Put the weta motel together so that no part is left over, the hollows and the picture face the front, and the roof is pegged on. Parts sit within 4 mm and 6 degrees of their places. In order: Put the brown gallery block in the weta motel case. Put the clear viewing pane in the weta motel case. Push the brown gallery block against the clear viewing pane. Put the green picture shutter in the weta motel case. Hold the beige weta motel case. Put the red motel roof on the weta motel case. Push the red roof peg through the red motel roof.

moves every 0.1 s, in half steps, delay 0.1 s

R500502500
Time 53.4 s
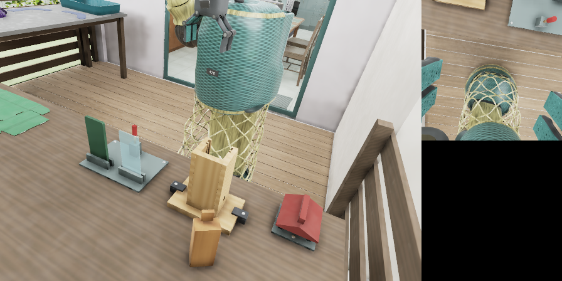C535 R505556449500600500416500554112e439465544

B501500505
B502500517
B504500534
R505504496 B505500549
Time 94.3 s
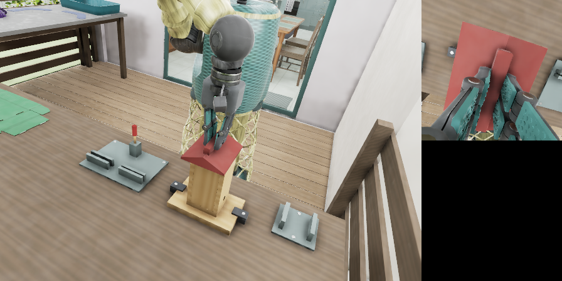C535 R515591381500600501409499542015e452489472

hold
R500504500500500500512
hold
hold
hold
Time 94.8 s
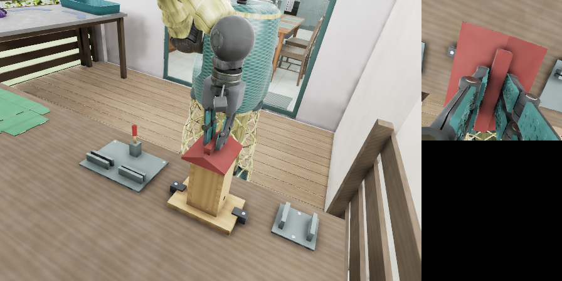C535 R515591381500600501409499542028e452489472

R500490500
R501470502
R495454506
R485446514503496500500e480486523
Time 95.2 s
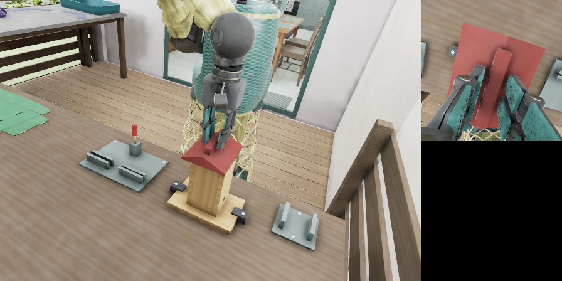C535 R515587381500600501409499542027e451487475

R468462527510488500500
R442492546516480498500
R426520561522474499517
R419534569524470499500e425520516
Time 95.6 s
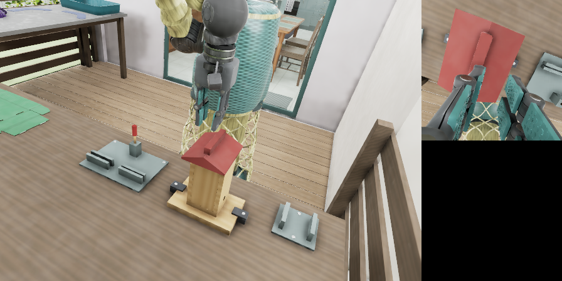C535 R506581389500600509405497532027e440487479

R422544569524468499500e427528512
R420550567526470501500e434528512
R420554567526470501500e440530510
R422554566526468501500e443530510
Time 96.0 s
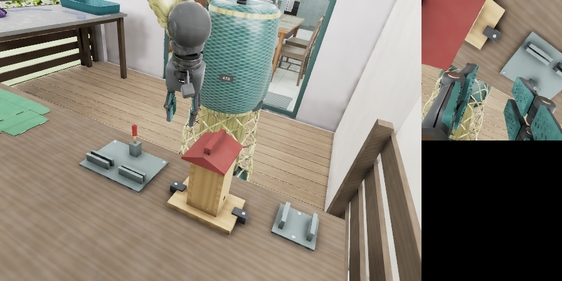C535 R488590403496597526401494509044e425493482

R422554566526468501500e447528512
R422552566524470499500e450528513
R422552566524470499500e451528514
R420554567524468502500e455528514
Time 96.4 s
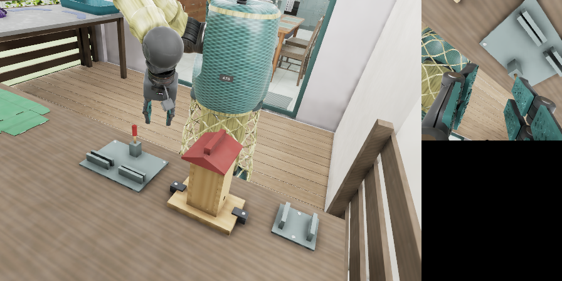C535 R471601418490591541401496484045e413500484

R425552564524470502500e458528511
R433552558523474500500
R450548543517480500500
R472540523508488501500
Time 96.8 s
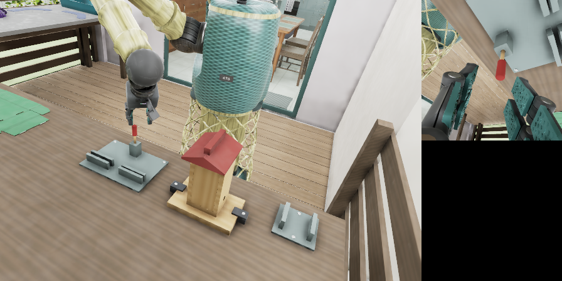C535 R456611430480583552407500464044e405506486

R490526507
hold
R501506502
hold
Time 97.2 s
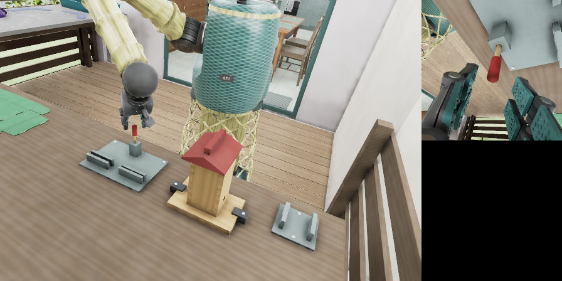C535 R453615432478582553408500461045e405507485

hold
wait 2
R503500500
hold
R502502499
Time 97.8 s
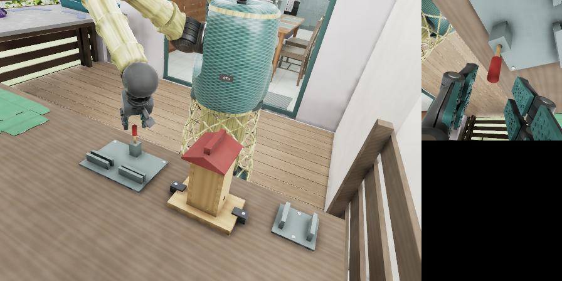C535 R454616432478582553408500461044e405507485

hold
hold
R497516512502500499488
R493532520e485512504
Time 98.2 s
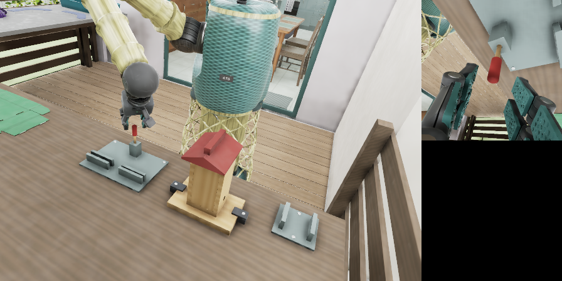C535 R453617433478582553408501461038e405508485

R491534522501500502500e485512504
R492526516
R497516510
hold
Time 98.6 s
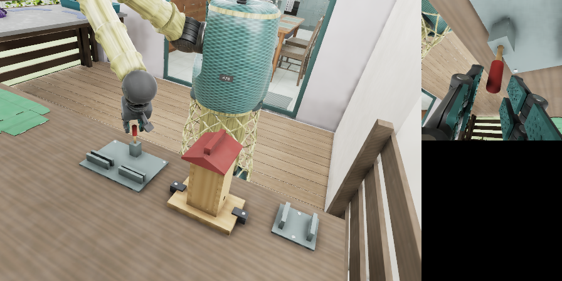C535 R452622437477581553408500461033e403510485

hold
R502500499500500500467
hold
hold
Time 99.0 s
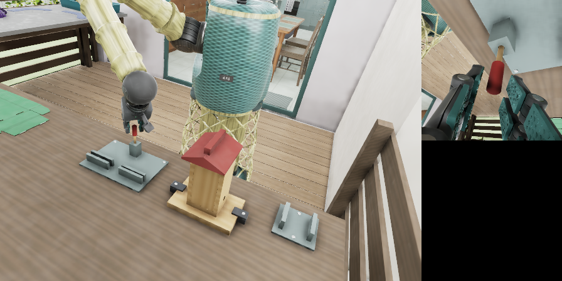C535 R452622437477581553408500461015e403510485

R500502500
hold
hold
R501482502
R501460502
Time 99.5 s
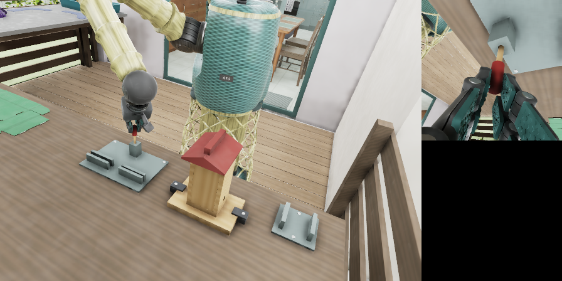C535 R452622437477581554408500461014e403509486

R501436502e497470532
R502424499499500498500e494468539
R502438493495498494500e490474537
R504464489490494490500e484488532
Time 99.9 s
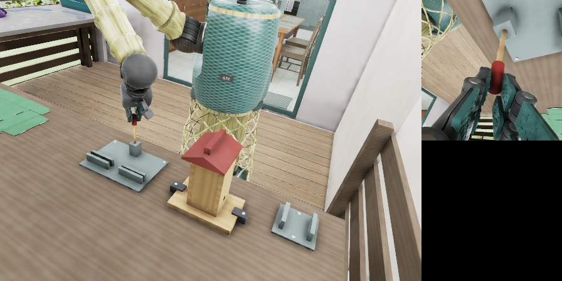C535 R452608436478583552408501461014e401504493

R510488483484492485500e472502533
R510502477477490480500
R511506474474488475500
R511506474474486475500
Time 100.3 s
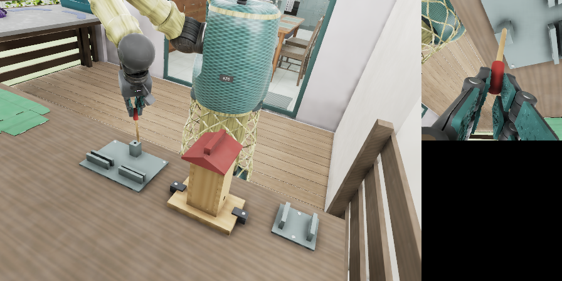C535 R454605432487591539412507454014e395506499

R512506476474486475500
R512506476474488475500
R511506474474488475500e452538536
R511506474474488475500
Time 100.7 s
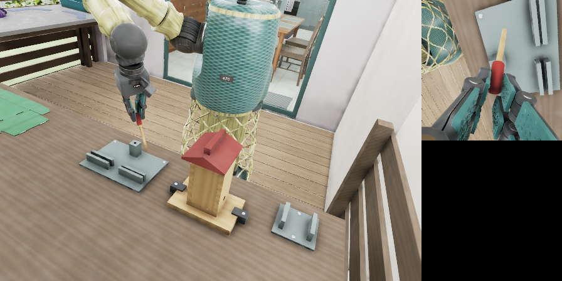C535 R456606427501598520419513443014e385512507

R512508476474488475500
R514506475474488475500
R514506475474488475500
R512506476474488475500
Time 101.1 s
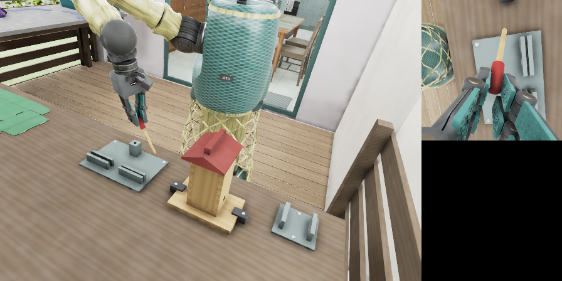C535 R459607421519598502427515433014e376521513

R512506476474488475500
R512506476474488475500
R514506475474486475500e463560528
R512506476474486475500
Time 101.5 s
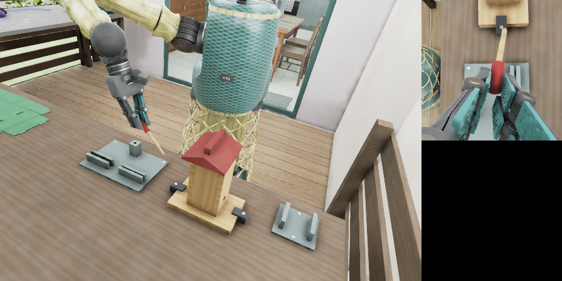C535 R461607416537592486437514424014e369532519

R511506474474488475500
R512506476474488475500
R512506476474488475500
R512504476475488474500
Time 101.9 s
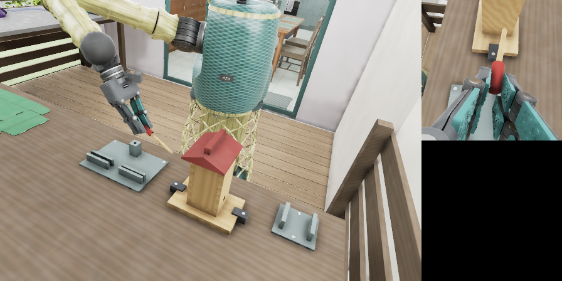C535 R464608410555579474447509416014e364544523

R512504476475488474500
R515506476476488475500
R520506477480492480500
R526504478485494486500
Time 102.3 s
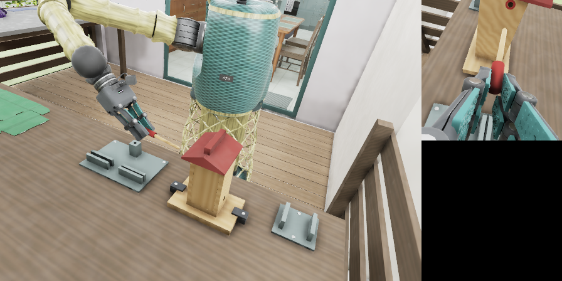C535 R467608405570563467456502410014e361555523

R530504483492496493500
R528502487
R518502494
R506502498
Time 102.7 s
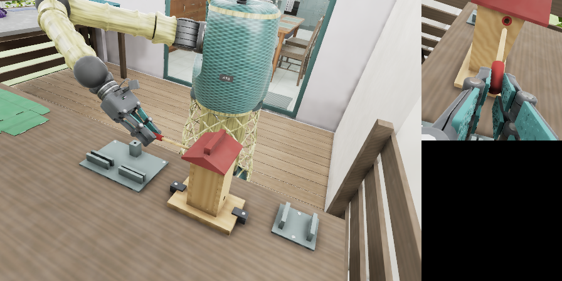C535 R472608402574558466458500409014e362556519

hold
hold
R511500494
R518498491
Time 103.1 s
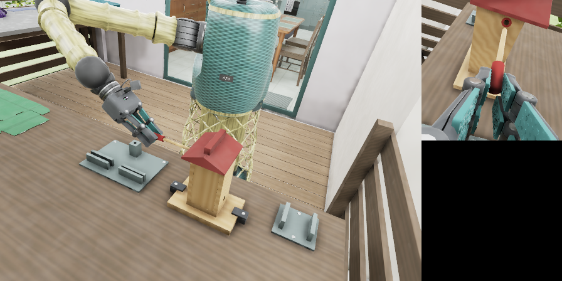C535 R473609401574558465458500409014e362556518

R523498490
R521500492
R523502490
R526502488e509498478
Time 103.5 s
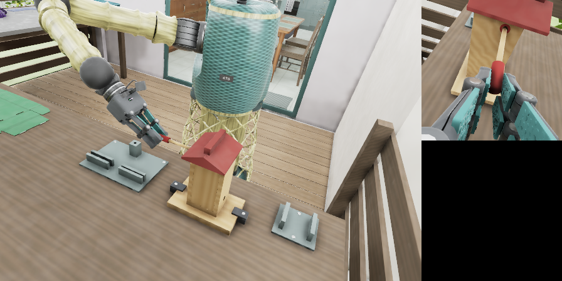C535 R477608399574558466458500409014e364554514

R538502484
R547502480
R552502476
R553502478
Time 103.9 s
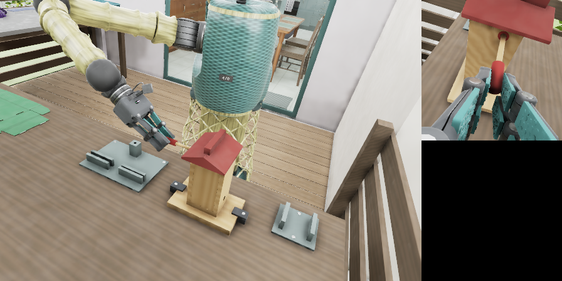C535 R483608396574558466458500409014e368553507

R550502477
R547502480
R536502485
R527502490
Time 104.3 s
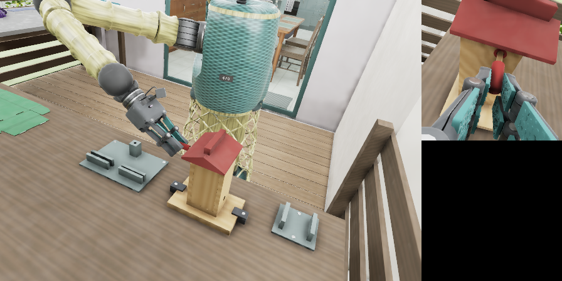C535 R492608392574558466458500409014e372550500

R520502493
R515502494
R514502495
R514502495
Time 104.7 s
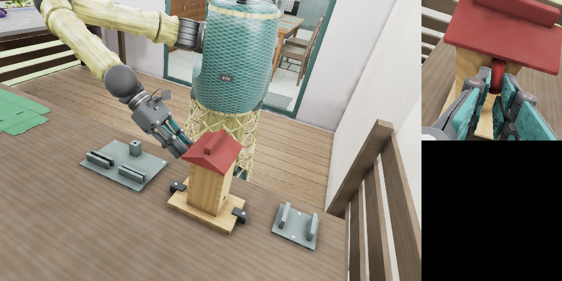C535 R494608391574558466458500409014e374549498

R512502496
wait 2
R507502500
R504502499499500498513
hold
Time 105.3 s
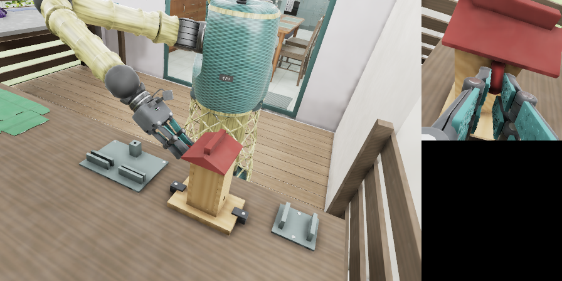C535 R495608391574558465458500409014e374549497

R503502500500500500500
hold
R500500503
R486496508
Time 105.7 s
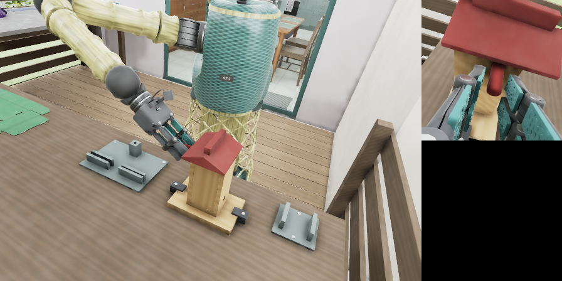C535 R495608391574557465458500409027e374549497

R469488516
R452466523
R443444528
R446434525e473494560
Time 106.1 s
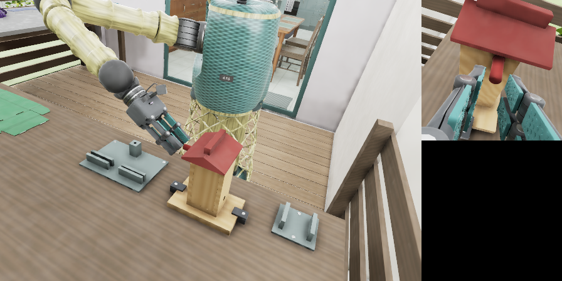C535 R487602394574557465457500410027e368549508

R458436521e480492550
R472454513e488492534
R486472508e493494520
R495488504
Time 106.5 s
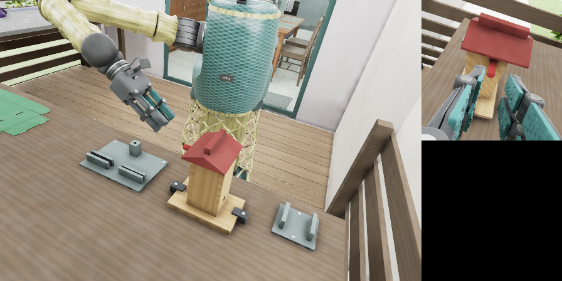C535 R479590398574557465457500409027e365548515

R498496501
hold
hold
hold
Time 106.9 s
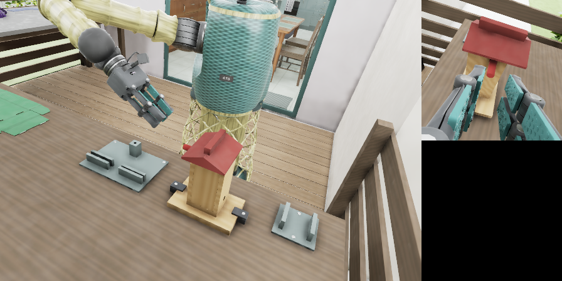C535 R478589399574557465458500409027e365548516

hold
hold
hold
hold
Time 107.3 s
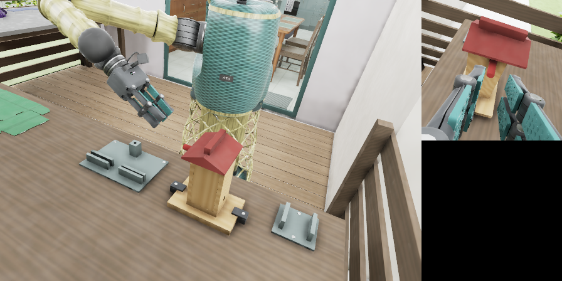C535 R478589399574557465458500409027e365548516

hold
hold
hold
hold
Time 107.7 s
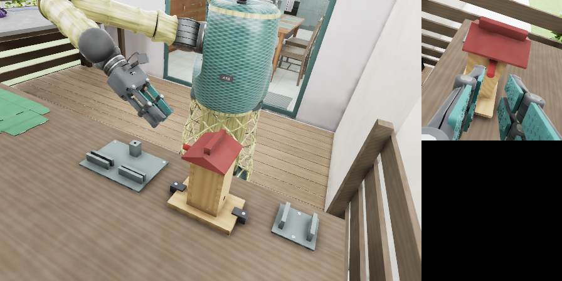C535 R478589399574557465458500409027e365548516

done
